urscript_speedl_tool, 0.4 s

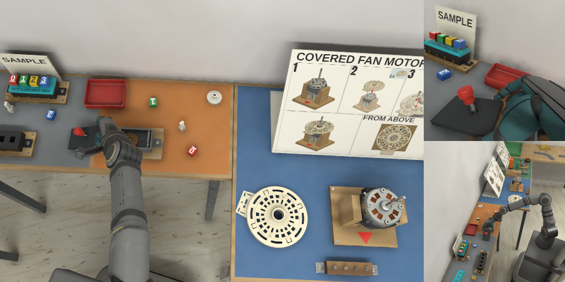R -266 921 376, -54 84 3, 3 -1 100, 47, tips 13 -1 105, 13 79 105, 5 37 61. Base. Camera 959, 4 93 37, 100 -4 0

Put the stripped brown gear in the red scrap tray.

speedl(in_tool([0.036, -0.001, -0.075, 0.00, 0.00, 0.00]), a=5)
rq_move(107)
set_thumb([0.000, 0.000, 0.000])
set_index([0.000, 0.000, 0.000])
set_middle([0.000, 0.000, 0.000])
set_base([0.000, 0.000, 0.000])
